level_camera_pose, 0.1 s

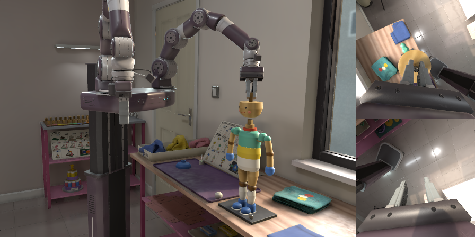R -172 159 1013, 0 100 0, 19 0 -98, 45. L 303 103 1318, -6 91 -40, -99 0 15, 14. Base. Camera 606, 0 15 99, 100 -1 0
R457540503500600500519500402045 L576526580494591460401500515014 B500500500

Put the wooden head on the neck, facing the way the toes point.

L576526580494591460401500515000
